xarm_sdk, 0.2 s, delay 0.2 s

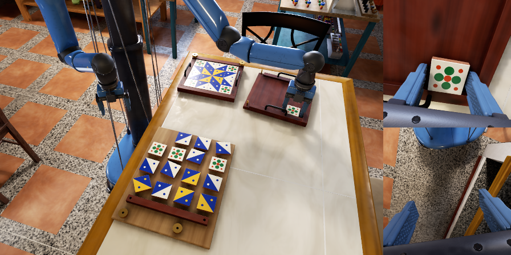R 312 -68 1022, 0 0 -100, 0 100 0, 94. L 494 628 1049, 1 -1 -100, 60 80 0, 61. Base. Camera 1154 63 1793, -65 15 -74, 21 98 1
right.set_servo_cartesian([311.6, -68.2, 1022.2, -180.0, 0.0, -180.0])
right.set_gripper_position(850)
left.set_servo_cartesian([493.9, 627.6, 1048.6, -179.8, 0.8, 142.9])
left.set_gripper_position(553)
base.move(0.0, 0.0, 0.0)

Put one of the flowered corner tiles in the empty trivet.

right.set_servo_cartesian([311.7, -68.4, 1022.1, -180.0, 0.0, -180.0])
left.set_servo_cartesian([494.3, 628.2, 1055.8, -187.0, 0.0, 142.8])
base.move(0.1, -0.3, 0.0)
